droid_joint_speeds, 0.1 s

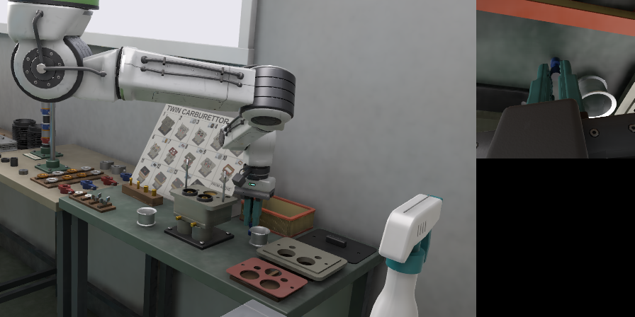R joints 46 88 -116 102 82 -65 38, 855 -48 840, 0 0 -100, 35 -94 0, 12. Torso joints 432. Base. Camera -104 -782 1306, 75 62 -24, 65 -75 8

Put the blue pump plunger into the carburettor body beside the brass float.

[0.03, 0.16, 0.10, 0.13, 0.13, -0.07, 0.04, 0.93, 0.016, 0.000, 0.000, 0.00]
